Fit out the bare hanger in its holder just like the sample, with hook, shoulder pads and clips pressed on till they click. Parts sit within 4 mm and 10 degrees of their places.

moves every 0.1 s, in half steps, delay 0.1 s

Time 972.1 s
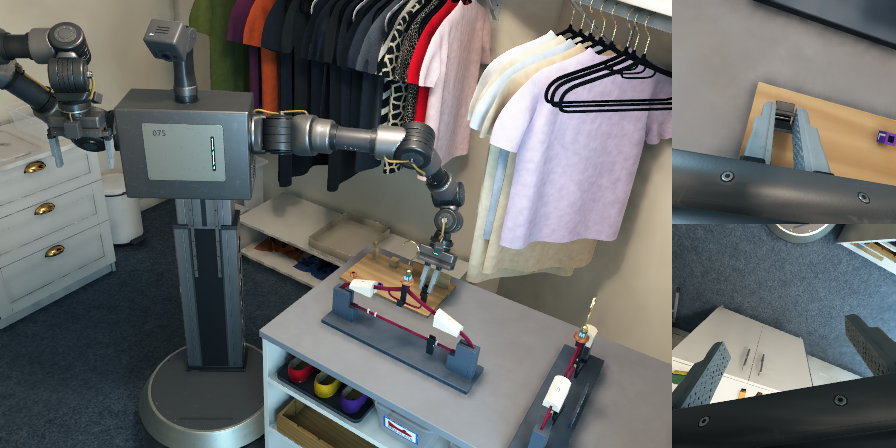C530 R360650568500600500600500504110e298586581 L580756602475590463412495548017e560644612

L487462499527450508500
L482450496529446509500
L475440493528444506500
L467426491526442505500
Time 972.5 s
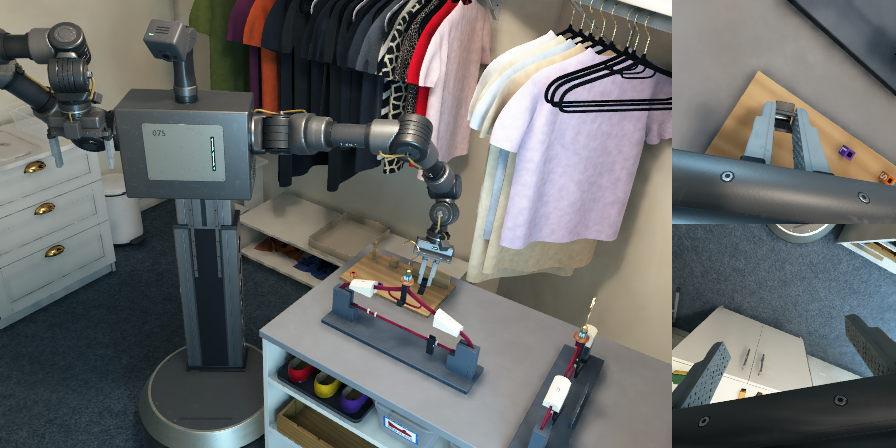C530 R360650568500600500600500504110e298586581 L577748601481594472402484513017e553632600

L461418489525442503500e438408439
L455414484525442503500
L449418477524442500500
L443428470522442499500
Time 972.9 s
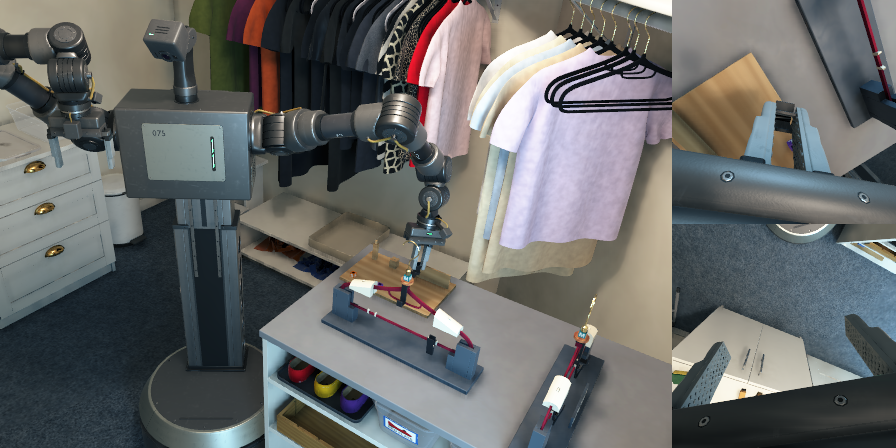C530 R360650568500600500600500504110e298586581 L569732599489598483406484470017e539614587

L439438461521442498500
L435448455521440496500
L433456450520440496500
L429466444517440492500
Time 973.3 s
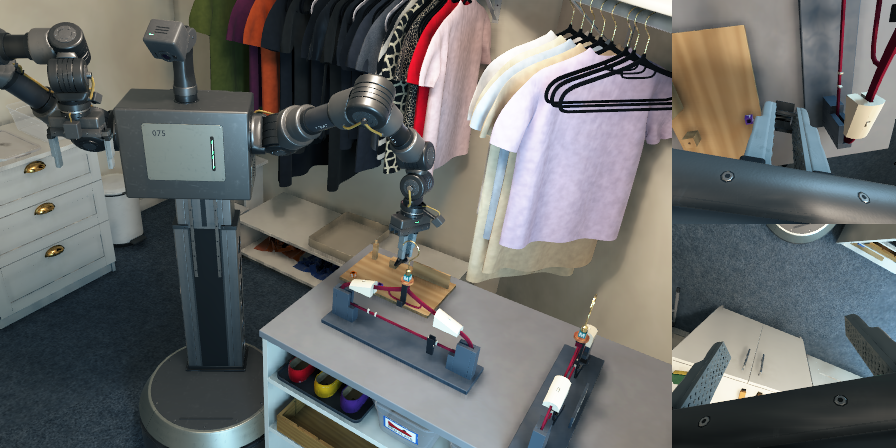C530 R360650568500600500600500504110e298586581 L557719591496600494426493433017e518603574

L428472441515440491500e385474448
L430480437516438490500e384484452
L433490439514438489500
L439504442513440486500
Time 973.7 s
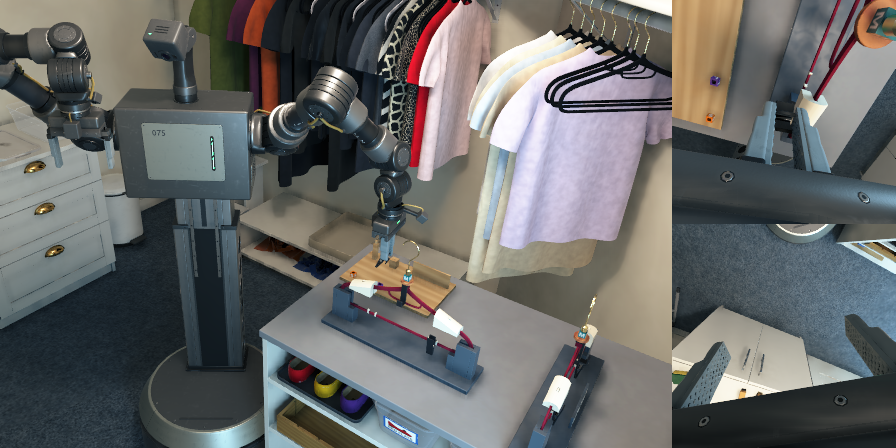C530 R360650568500600500600500504110e298586581 L542714579503600505459506409017e495600564

L444514444511440485500
L453528448509440484500
L460542451508440482500e427556458
L471560456507440479500e432582452
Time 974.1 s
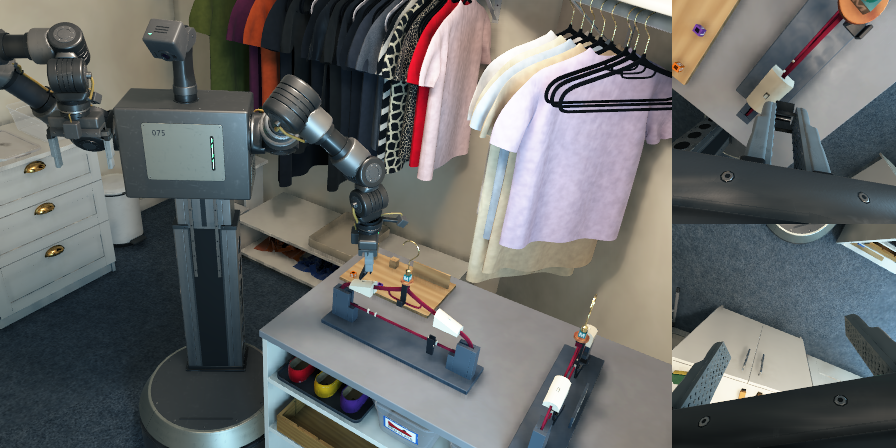C530 R360650568500600500600500504110e298586581 L532718568510598515501515401017e477607556

L481574460508442477500e437604450
L488588468507440475500e458606457
L497592477505442474500e474606466
L508590493502442472500e479604473
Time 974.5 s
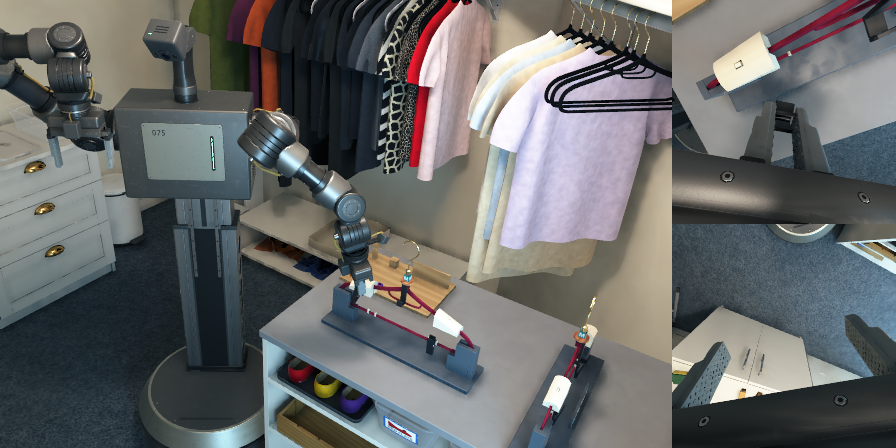C530 R360650568500600500600500504110e298585581 L528733561517595526542517411017e468628547

L515578505502444470500e495590482
L522560519500450471500e500572489
L524544529501456474500e503560493
L525526533500468480500e500550496
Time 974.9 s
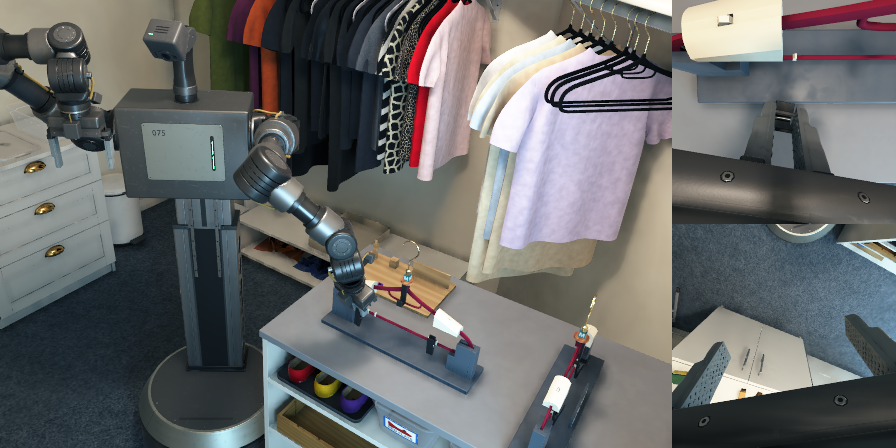C530 R360650568500600500600500504110e298586581 L531748562524591535573507432017e467644545

L520514529499478487500
L512504517499488493500
hold
hold
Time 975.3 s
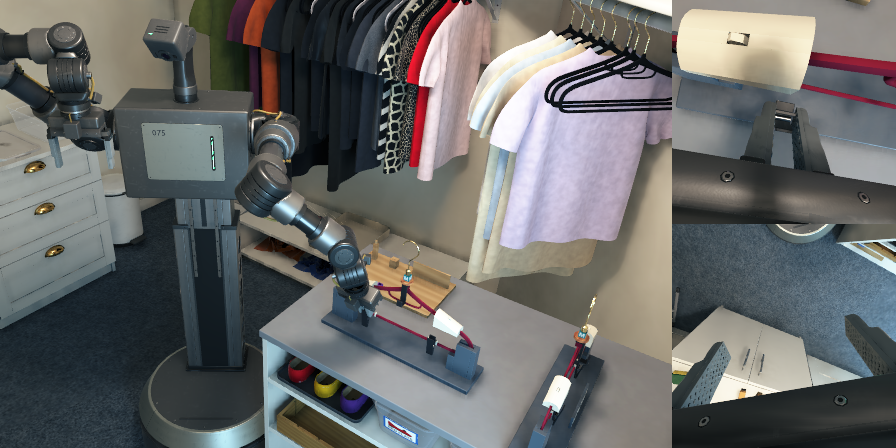C530 R360650568500600500600500504110e298586581 L535751567526588538582500443017e468648544

hold
L501500503
L504500506
L507500510
L506500511
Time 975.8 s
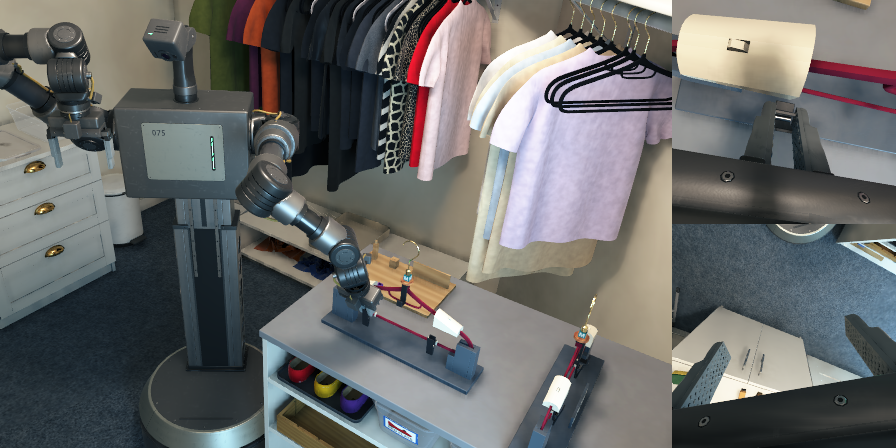C530 R360650568500600500600500504110e298586581 L535751568526588538582500443017e469648544

L506500511500502500500
L506500511
L507498510
L508500510501500498500
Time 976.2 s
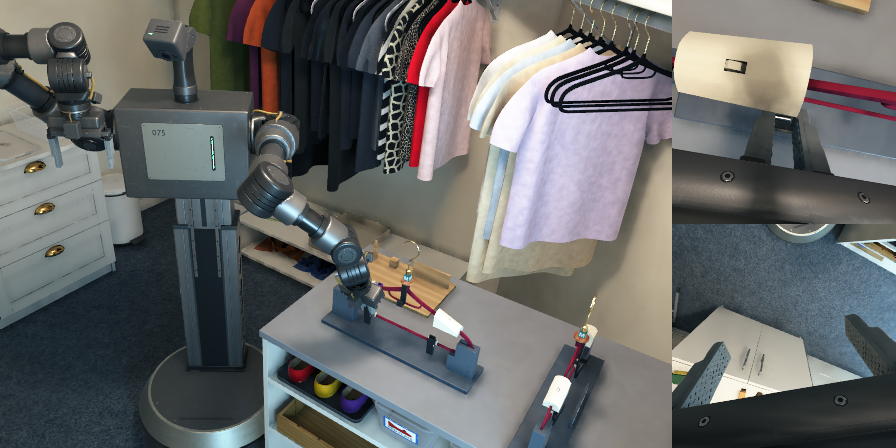C530 R360650568500600500600500504110e298586581 L536751570527588538582500443017e469648544

L508500512
L508500512
L505502509
L504508506
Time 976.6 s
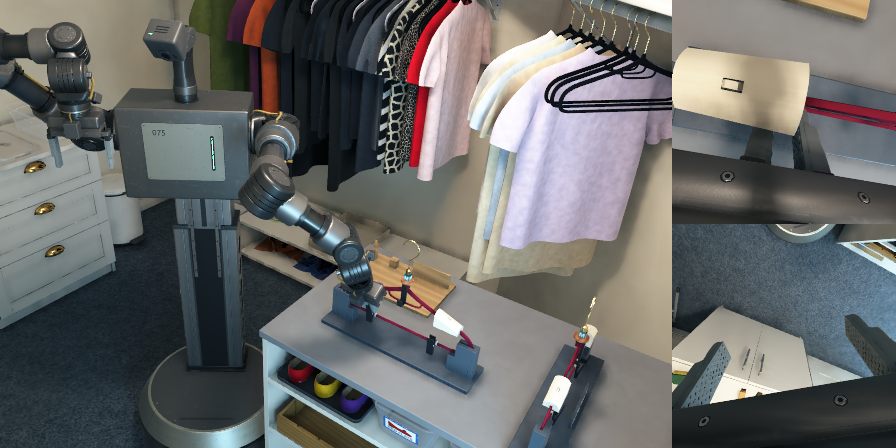C530 R360650568500600500600500504110e298586581 L538751572527588539582500443017e470649544

L504510506
L502512505
L501512503
L501514503
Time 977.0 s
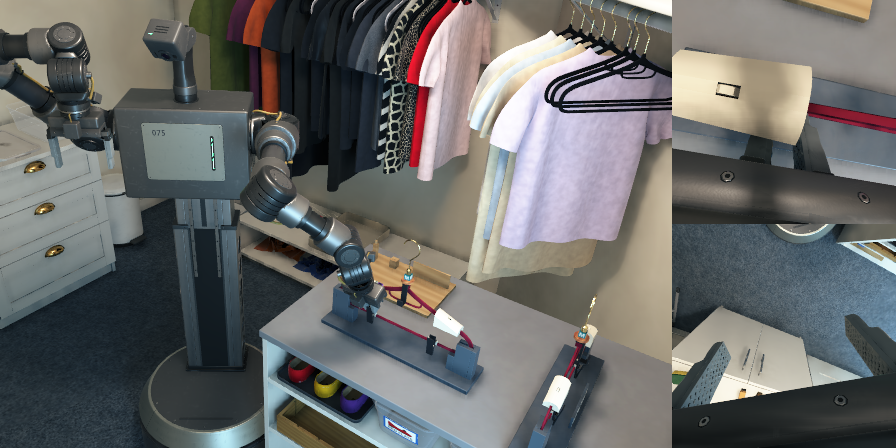C530 R360650568500600500600500504110e298586581 L538753573527588538582500443017e471651544

L501512503
L501512503
L501514503
L501516503
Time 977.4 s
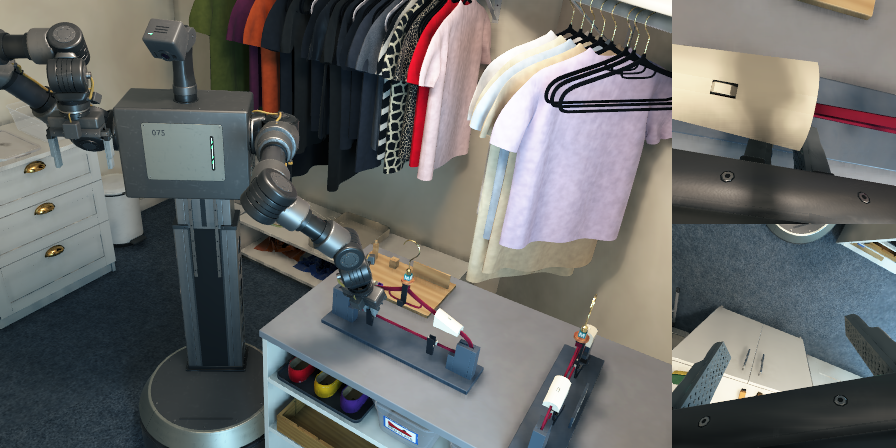C530 R359650568500600500600500504110e298586581 L538755573528588539582499443017e471652544

L501522503
L501526503
L501530503
L501534503
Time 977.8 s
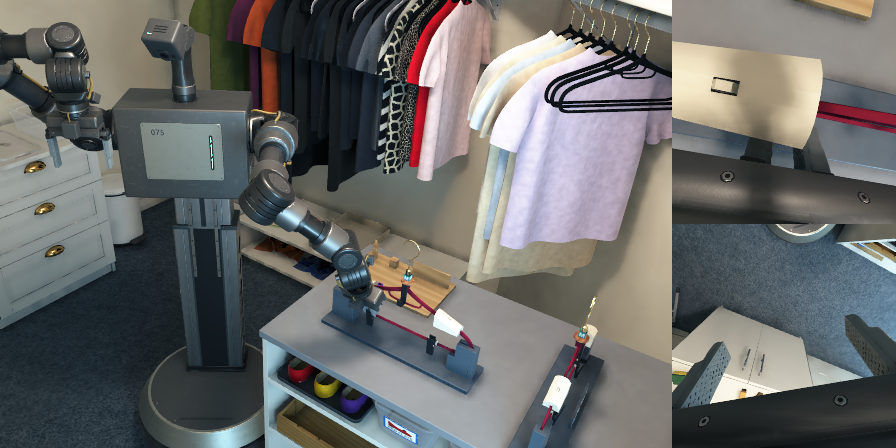C530 R359650568501600500600499504110e298586581 L538755572529587539582499443017e471653544

L501538503
L504504500499500502500
L504504502498500504500
hold
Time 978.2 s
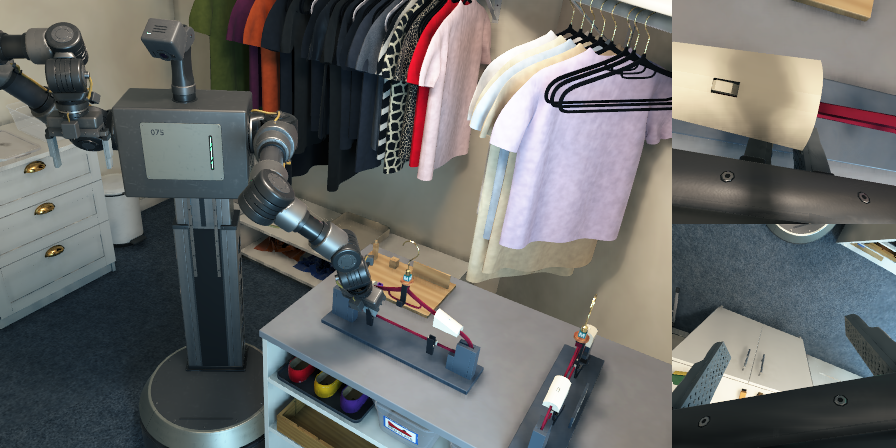C530 R360650568500600500600500504110e298586581 L538755572528588539582500443017e470653544

hold
hold
hold
L503500503499502502500
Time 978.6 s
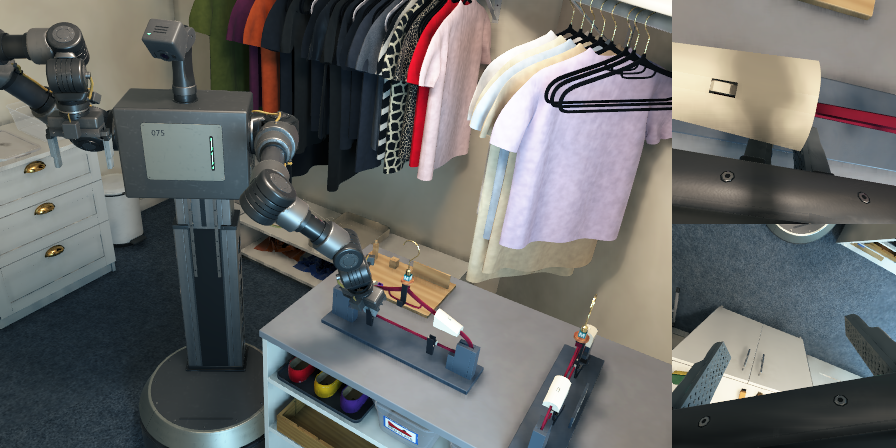C530 R359650568500600500600500504110e298586581 L538755572528588539582500443017e471653544

L503494503
hold
hold
hold
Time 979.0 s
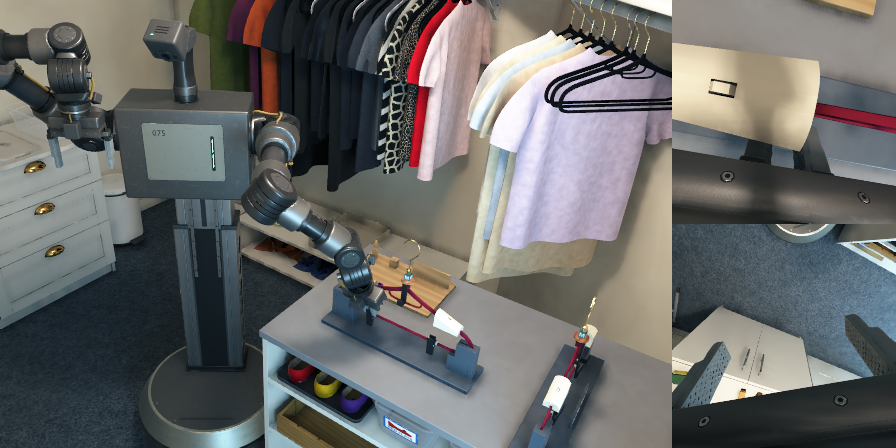C530 R360650568500600500600500504110e298586581 L538755572527588538582500443017e471652544

hold
hold
L501498503503500499515
hold
hold
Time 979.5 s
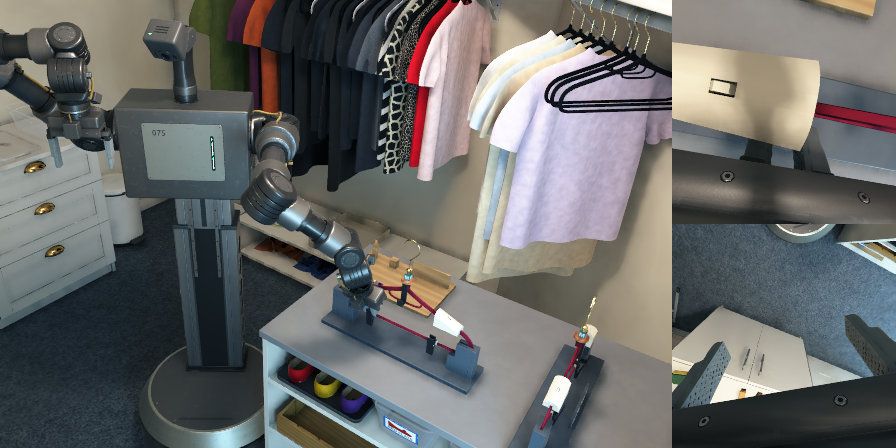C530 R360650568500600500600500504110e298586581 L538755572527588539582500443018e471652544

L501498503500502500500
hold
hold
L500500500
hold
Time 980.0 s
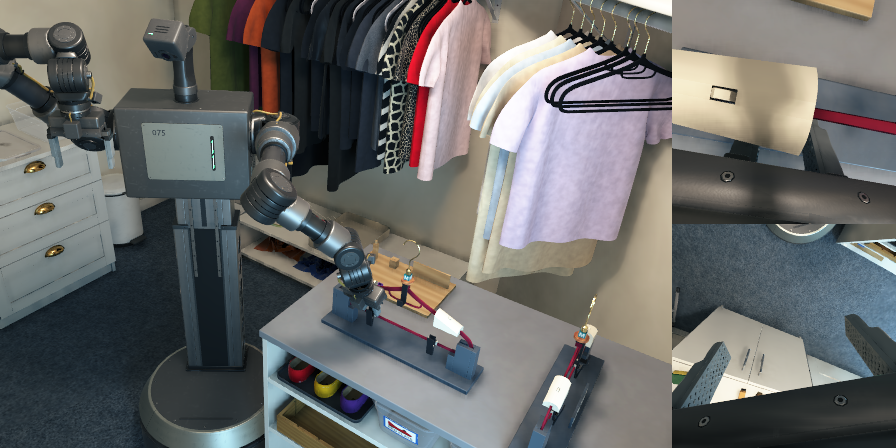C530 R360650568500600500600500504110e298586581 L538754573528588539582500442032e471652544

hold
L493494490
L486486478
L478478466
L474472460
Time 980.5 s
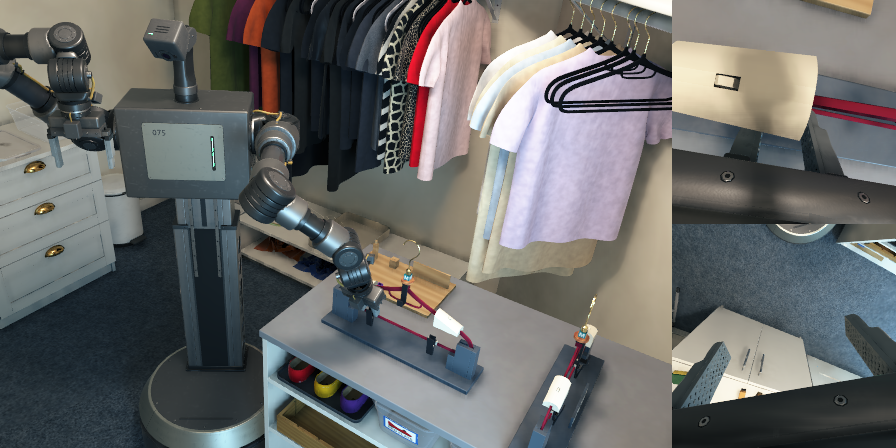C530 R360650568500600500600500504110e298586581 L537753570528588538581500442032e468650544

L470462445500498504500
L469456433501498507540
L475458429499498506540
L483468435501500503540
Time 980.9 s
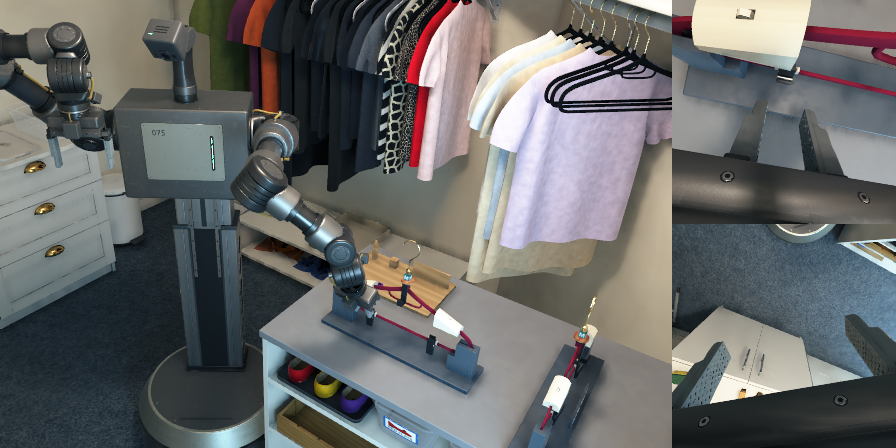C530 R360650568500600500600500504110e298586581 L530745559525589539582502443040e465642545

L499486445501500498540
L510502454500502496540
L521518472500502496534
L525524489499500497500
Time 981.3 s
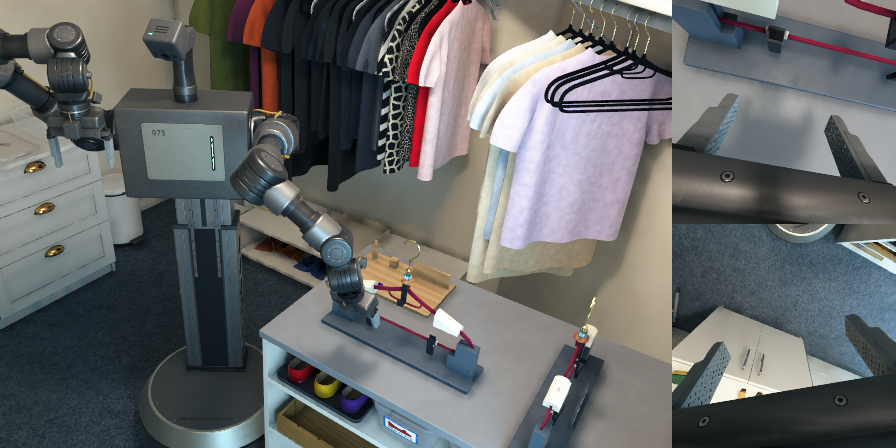C530 R360650568500600500600500504110e298586581 L530743548526588539582501442098e467642545

L521524507
L515516516498500499500
L506508516
hold
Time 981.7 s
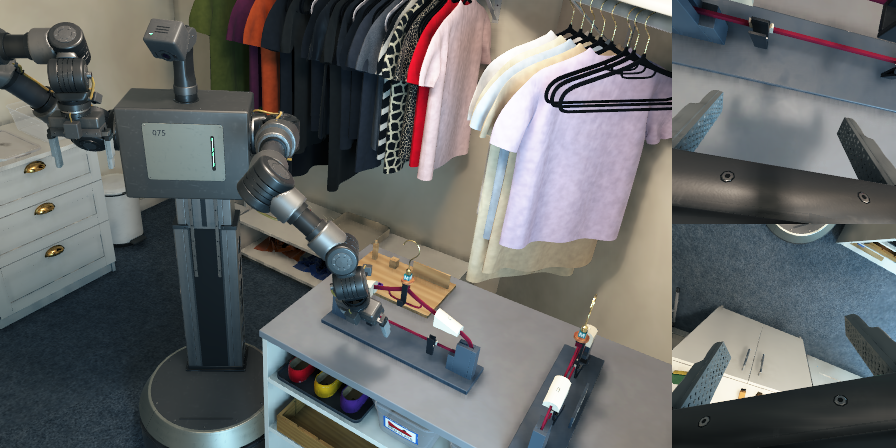C530 R360650568500600500600500504110e298586581 L534747549527588539582500443110e469645544

hold
hold
hold
hold
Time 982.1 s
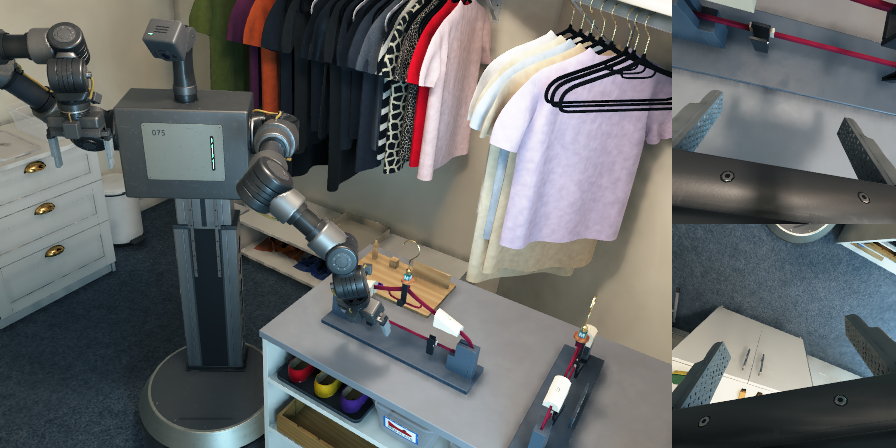C530 R360650568500600500600500504110e298586581 L534747550527588539582500442110e469645544

hold
hold
L500500500
hold
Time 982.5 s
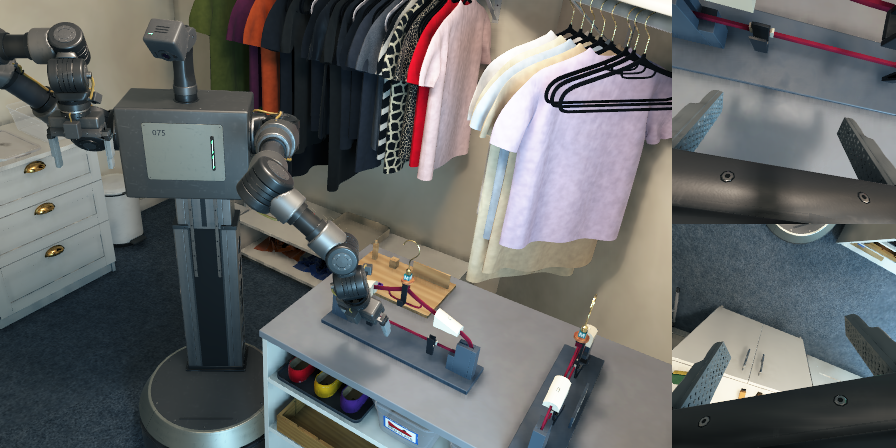C530 R360650568500600500600500504110e298586581 L534747550527588539582500442110e469645544

hold
hold
hold
hold
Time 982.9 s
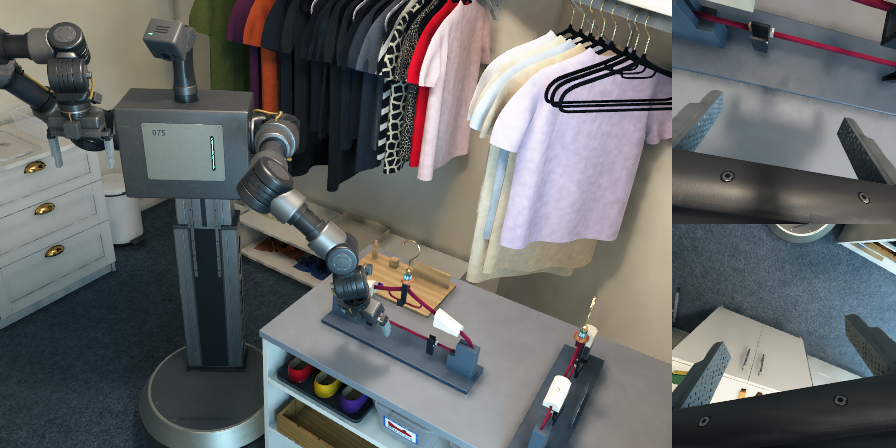C530 R360650568500600500600500504110e298586581 L534747550527588539582500442110e469645544

done
